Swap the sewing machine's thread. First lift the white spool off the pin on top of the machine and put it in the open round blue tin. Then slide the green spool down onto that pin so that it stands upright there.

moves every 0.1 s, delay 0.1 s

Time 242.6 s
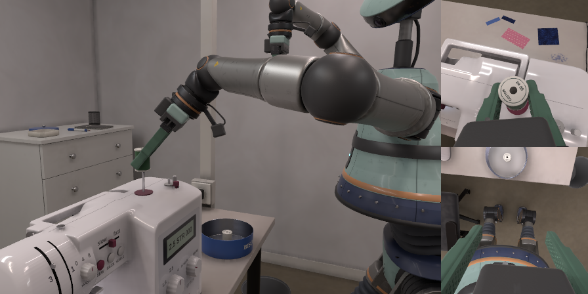C511 R541504490501600499538500593080e588456541 L456542415436577504506500600029e533502353

hold
hold
L500509500
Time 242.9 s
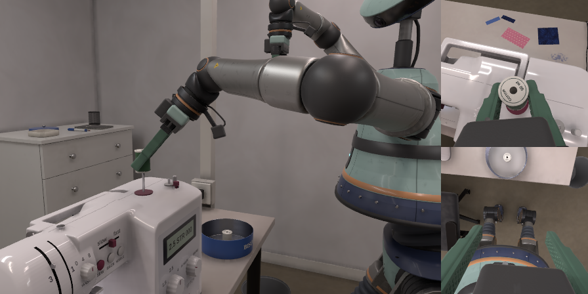C511 R541504490501600499538500593080e588456541 L456542415436577504506500600029e533502353

L500517500
L500521500e500502500
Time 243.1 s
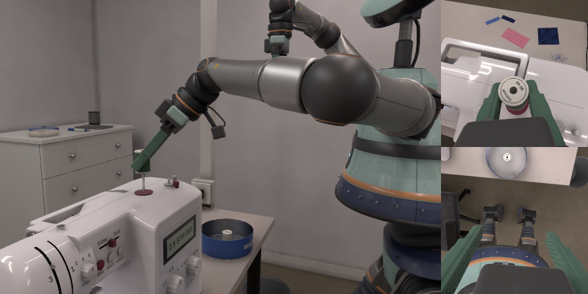C511 R541504490501600499538501593080e588456541 L456544415436577504506500600029e533503353

L500520500
L500515500
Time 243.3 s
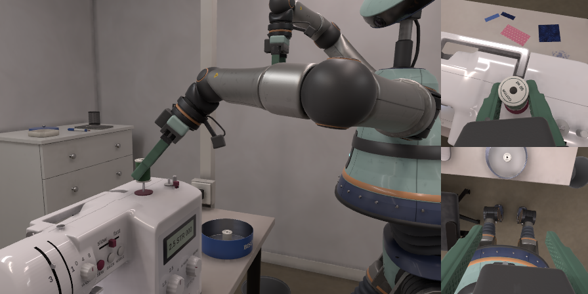C511 R541504490501600499538500593080e588457541 L456549415436577504506500600029e533503353

L500511500
L500506500
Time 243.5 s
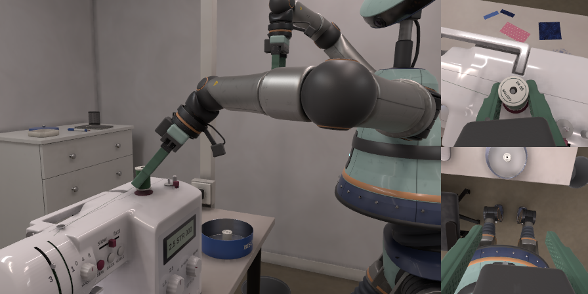C511 R541504490501600499538501593080e588457541 L456552415436577504506500600029e533504353

hold
hold
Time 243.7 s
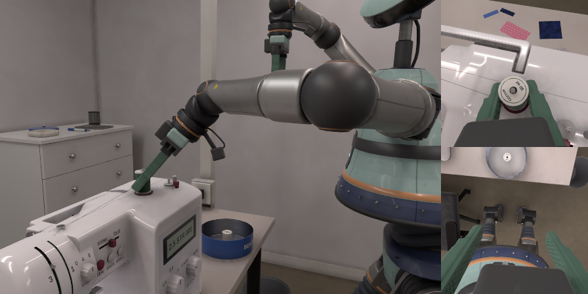C511 R541504490501600499538501593080e588457541 L456552415436576504506500600029e533504353

L500501500499500500517
hold
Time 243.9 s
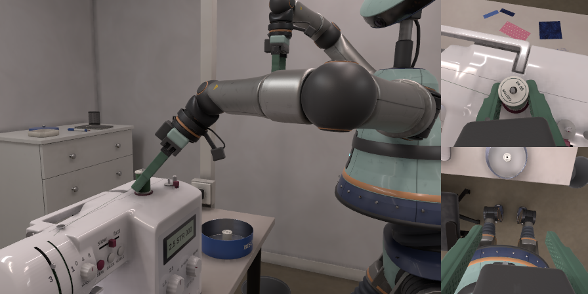C511 R541504490501600499538501593080e588457541 L456552415435576504506500600030e533504353

hold
hold
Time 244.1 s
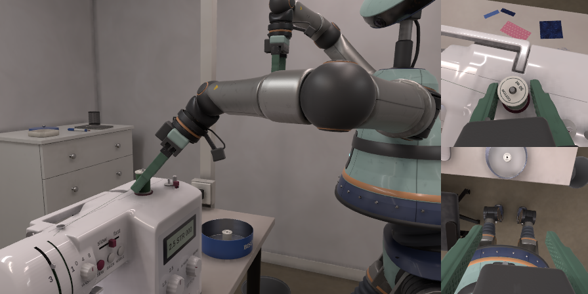C511 R541504490501600499538500593080e588457541 L456553415436576503506500600046e533504353

hold
hold
L504495500500500500507
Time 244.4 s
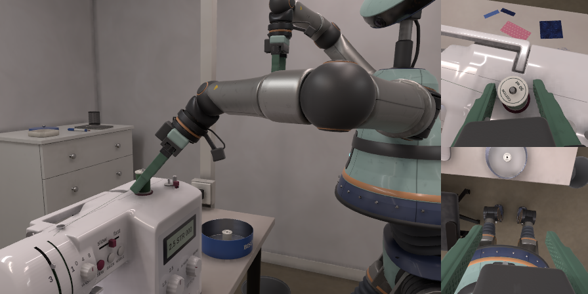C511 R541504490501600499538500593080e588457541 L456553415436576503506500600046e533504353

L512486500
L521475499501500500514
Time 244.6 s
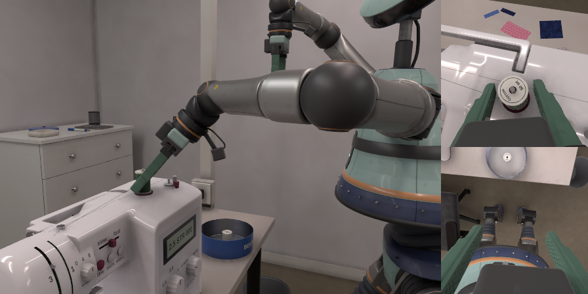C511 R540504490501600499538500593080e588457541 L457551415436576503506500600053e534504352

L528466499
L531463499500500499514
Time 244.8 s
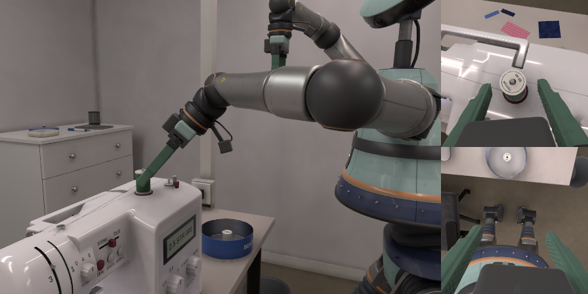C511 R541504490501600499538500593080e588457541 L462545415436576504506500600066e536503350

L530464500
L526470500500500500506
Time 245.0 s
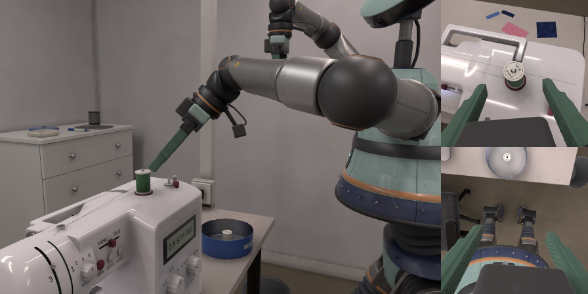C511 R541504490501600499538500593080e588457541 L469537414436577504506500600076e538502348

L519479499
L510489500
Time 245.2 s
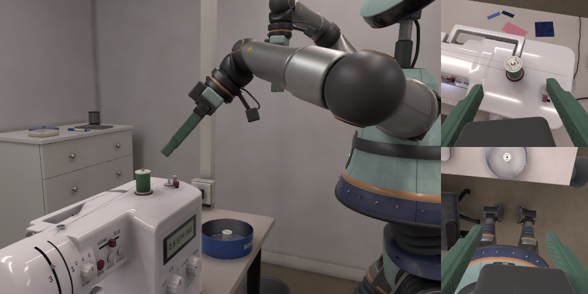C511 R541504490501600499538501593080e588457541 L474531414435576504506500600080e539501347

hold
hold
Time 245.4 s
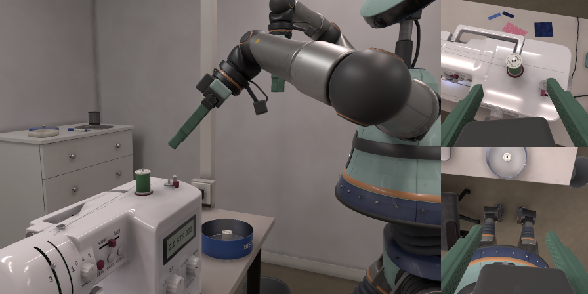C511 R541504490501600499538500593080e588457541 L476529414435576504506500600080e539501347

L500500500
hold
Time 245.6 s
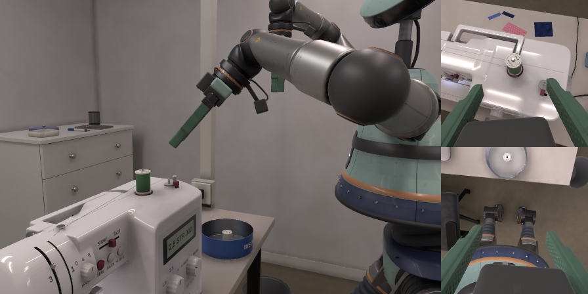C511 R541504490501600499538500593080e588457541 L476529414436576504506500600080e539501347

hold
hold
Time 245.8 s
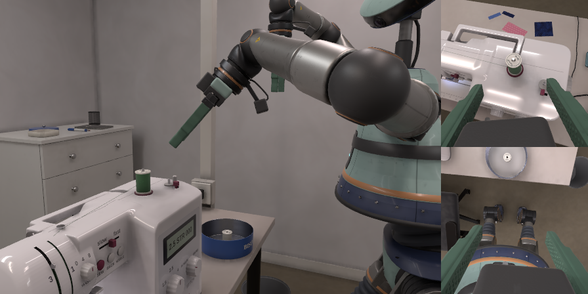C511 R541504490501600499538500593080e588457541 L476529414436576504506500600080e539501347

hold
hold
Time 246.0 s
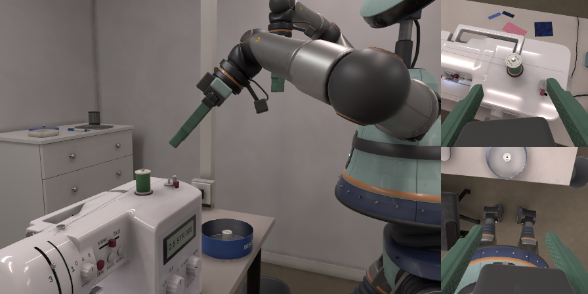C511 R541504490501600499538500593080e588457541 L476529414436576504506500600080e539501347

hold
hold
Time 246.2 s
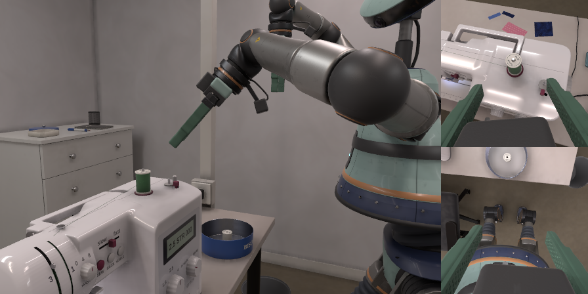C511 R541504490501600499538500593080e588457541 L476529414436576504506500600080e539501347

done
